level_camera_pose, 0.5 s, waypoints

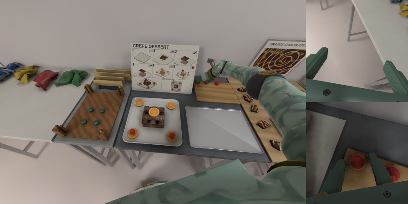R 337 514 634, -24 84 49, 90 0 43, 45. L -668 179 -62, -63 65 43, 57 1 82, 102. Base. Head -15 50. Camera 551, 0 77 64, 100 0 0
R584629408476584549590500543045 L333545235437565543557501582102 B500500500 E500500

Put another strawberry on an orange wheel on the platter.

R584630408477583550591500542041
